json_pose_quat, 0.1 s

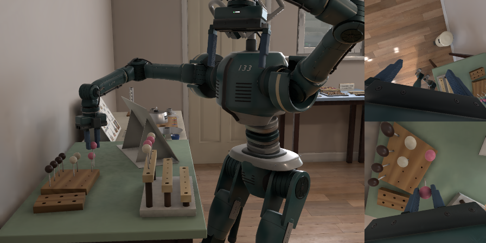R 475 -401 159, 0 0 -100, -100 -9 0, 28. L 451 352 508, 20 8 -98, 42 -91 1, 110. Base. Camera 1102 1010 567, -59 -78 -21, -80 60 -2
{"right": {"position": [0.475, -0.401, 0.159], "rotation": [0.000, 0.737, -0.675, -0.001], "gripper": 0.028}, "left": {"position": [0.451, 0.352, 0.508], "rotation": [0.019, -0.971, -0.215, -0.106], "gripper": 0.110}, "base": [0.000, 0.000, 0.000]}

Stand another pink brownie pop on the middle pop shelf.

{"right": {"position": [0.462, -0.355, 0.191], "rotation": [-0.004, 0.740, -0.672, -0.002], "gripper": 0.027}}
